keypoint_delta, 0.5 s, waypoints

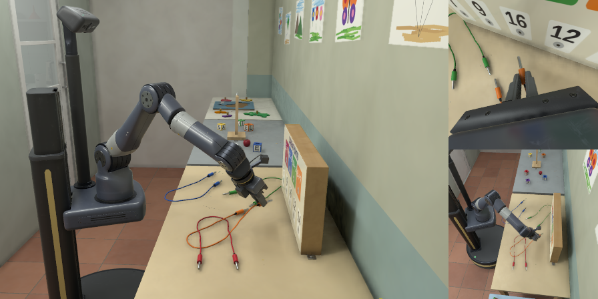R 127 533 1191, 46 81 36, 61 0 -79, 12. Base. Camera 612, 0 29 96, 100 -1 0

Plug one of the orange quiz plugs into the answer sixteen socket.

R491471564536500451509500464 B500500500
